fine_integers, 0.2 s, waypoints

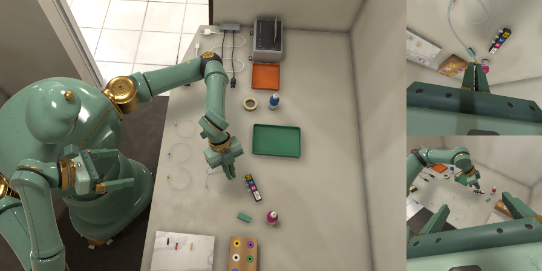R 401 59 392, 37 80 -47, 91 -23 34, 110. L 562 313 147, 50 -15 -85, 31 95 2, 4. Camera 804 -14 1254, -33 30 -90, 71 71 -3
40056,5916,39180,-17414,-16662,-13527,11000,56159,31282,14659,4199,25612,-875,428

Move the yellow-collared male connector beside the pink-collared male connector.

40030,5927,39189,-17404,-16663,-13535,11000,56853,27655,13562,242,25513,736,0
